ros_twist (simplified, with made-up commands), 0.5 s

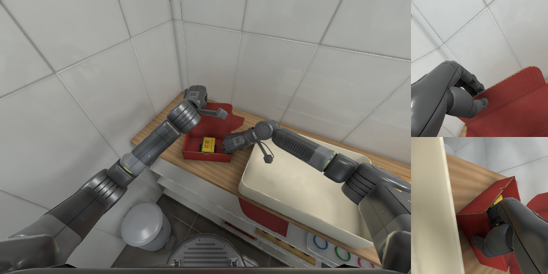R 501 -115 833, 41 4 -91, -22 97 -6, 3, tips 15 37 123, 19 58 125, 3 54 125, -12 49 120, -27 53 109. L 577 7 1045, 53 -15 -84, -84 7 -54, 0, tips 16 -38 124, 21 -53 125, 4 -52 125, -13 -53 122, -28 -56 110. Base. Head 0 50. Camera 71 -1 1449, 64 0 -77, 0 -100 0

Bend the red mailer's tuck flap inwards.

right_twist: {linear: {x: -0.003, y: 0.000, z: 0.002}, angular: {x: 0.00, y: 0.00, z: 0.00}}
right_gripper: {position: 0.000}
right_thumb: {thumb_x: 0.000, thumb_y: 0.000, thumb_z: 0.000}
right_index: {index_x: 0.000, index_y: 0.000, index_z: 0.000}
right_middle: {middle_x: 0.000, middle_y: 0.000, middle_z: 0.000}
right_ring: {ring_x: 0.000, ring_y: 0.000, ring_z: 0.000}
right_little: {little_x: 0.000, little_y: 0.000, little_z: 0.000}
left_twist: {linear: {x: -0.037, y: 0.006, z: -0.078}, angular: {x: -0.08, y: -0.84, z: 0.01}}
left_gripper: {position: 0.000}
left_thumb: {thumb_x: 0.002, thumb_y: -0.015, thumb_z: -0.008}
left_index: {index_x: 0.000, index_y: 0.009, index_z: -0.005}
left_middle: {middle_x: 0.000, middle_y: 0.004, middle_z: -0.003}
left_ring: {ring_x: 0.001, ring_y: 0.004, ring_z: -0.002}
left_little: {little_x: 0.000, little_y: 0.004, little_z: -0.001}
cmd_vel: {linear: {x: 0.000, y: 0.000}, angular: {z: 0.000}}
head: {pan: 0.00, tilt: 0.00}
